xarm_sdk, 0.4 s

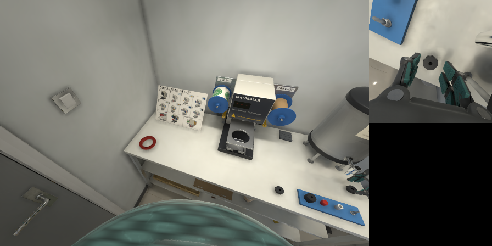R 458 -924 68, 0 0 -100, 99 -11 0, 56. Base. Camera 131 -59 845, 70 8 -71, 7 -100 -4
arm.set_servo_cartesian([458.2, -924.0, 68.2, 179.9, 0.0, 83.9])
arm.set_gripper_position(422)
base.move(0.0, 0.0, 0.0)

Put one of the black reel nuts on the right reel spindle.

arm.set_servo_cartesian([458.5, -920.1, 44.1, 180.1, -1.4, 83.8])
base.move(0.0, -0.1, 0.0)
